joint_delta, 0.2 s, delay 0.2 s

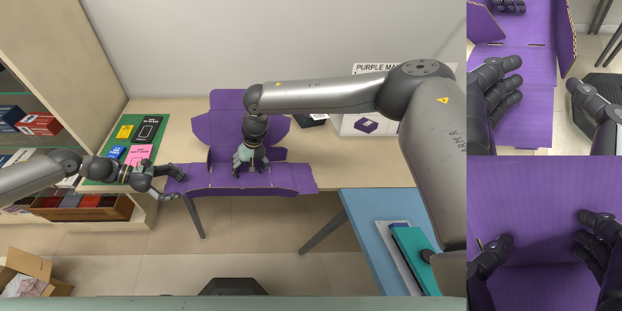R joints 98 15 -113 89 -69 9 72, 538 -59 18, -1 1 -100, -2 100 1, 70, tips 0 -45 145, 23 43 146, 0 43 147, -23 43 146. L joints 52 72 -75 106 -38 35 125, 456 190 42, 4 -87 -49, -100 -1 -6, 49, tips 0 34 145, 23 -33 146, 0 -32 146, -23 -33 146. Torso joints 672. Base. Head 0 50. Camera 129 2 593, 64 0 -77, 0 -100 0

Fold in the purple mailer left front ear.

R491492491485501504490503t500497500i500500500m500501500r500505501 L412577488617599466487501t500500500i500500500m500500500r500500500 B500500500
